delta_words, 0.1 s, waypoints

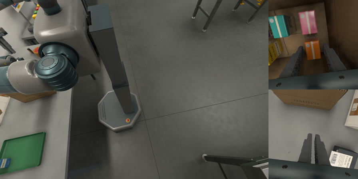R -1012 592 694, 9 96 -25, -94 0 -33, 8. L -802 736 474, 0 100 0, 94 0 33, 54. Base. Camera 840, -5 88 48, 100 5 0

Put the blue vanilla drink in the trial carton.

R right 0 L left 1 up 81 near 1 tipaway 0 B500500500
